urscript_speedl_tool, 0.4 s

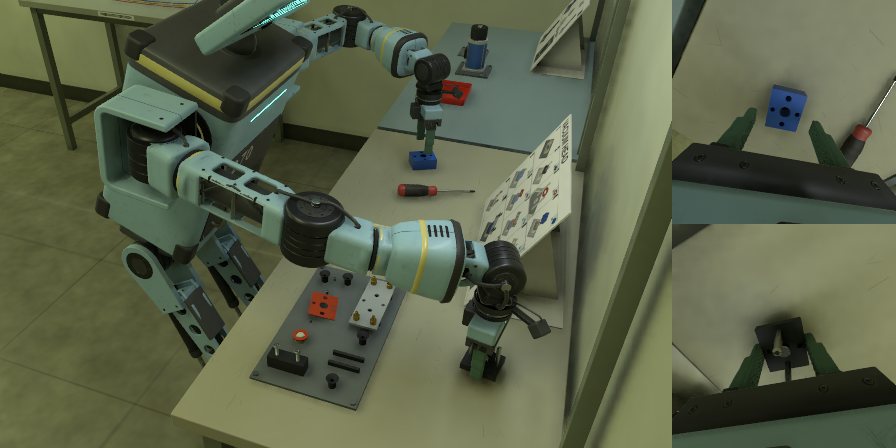R 270 831 772, 1 100 0, -50 1 -86, 56. L 248 786 1522, -1 100 0, 14 0 -99, 74. Base. Camera 856, 0 57 82, 100 -1 0

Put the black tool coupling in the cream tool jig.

speedl(in_tool([-0.064, -0.051, -0.137, 0.02, -0.01, -0.40]), a=5) # right
rq_move(149) # right
speedl(in_tool([0.000, 0.000, 0.000, 0.00, 0.00, 0.00]), a=5) # left
rq_move(83) # left
set_base([0.000, 0.000, 0.000])
